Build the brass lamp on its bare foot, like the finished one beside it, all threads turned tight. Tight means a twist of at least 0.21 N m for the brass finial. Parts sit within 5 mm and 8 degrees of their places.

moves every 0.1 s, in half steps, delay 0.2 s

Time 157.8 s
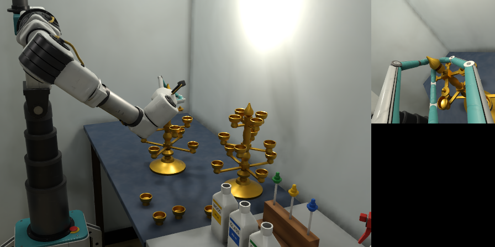C521 R485609604500511599528595490028t500481698i522514700m486509698e420554489

hold
R497504502
hold
Rt501504499i479487492m512500497
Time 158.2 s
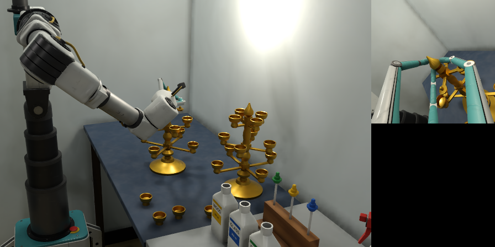C521 R485611604500512599528595489028t500482698i522514699m486509698e420555489

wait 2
Rt500502500i489494497m506500499
Rt500501500i500500501m500501500
Rt500499500i501501500m499501500
Rt500499500i501501500m499501500
Rt500498500i501501499m498502500
Rt500497500i501501500m497502500
Rt500491501i506503500m489507501
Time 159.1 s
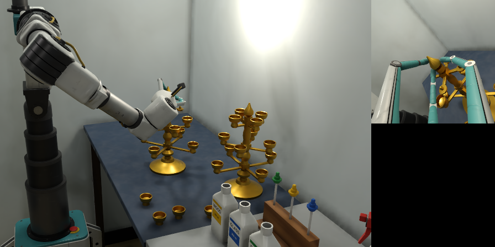C521 R485611604500512599528595489032t500480698i525515700m484509698e420555489

Rt500491501i505502500
Rt500493501i502501500m493504501
Ri499499500
Rt500498500
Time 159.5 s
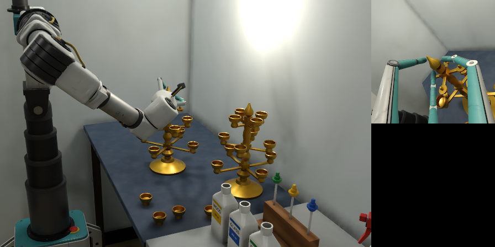C521 R485611604500512599528595489049t500471699i529517700m475515699e420555489

Ri499499500m499500500
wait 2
R498494475
R499492451499500498500
R499486441493498490500
